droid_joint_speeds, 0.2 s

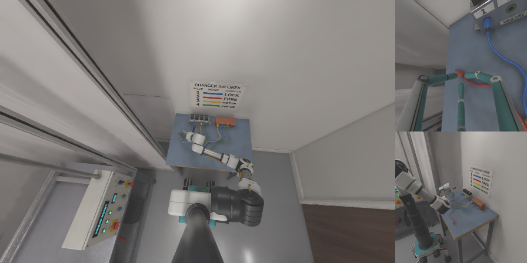R joints 36 18 -76 102 20 -53 -152, 542 190 45, 41 56 -72, -43 -58 -69, 22, tips 0 -17 200, 15 8 200, -15 9 200. Torso joints 505. Base. Camera 38 1 1150, 44 4 -89, 9 -100 0

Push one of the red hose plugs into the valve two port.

[0.05, 0.08, -0.17, -0.09, -0.11, 0.35, 0.09, 0.87, 0.000, 0.000, 0.000, 0.000, 0.000, 0.000, 0.000, 0.000, 0.000, 0.004, 0.000, 0.000, 0.00]
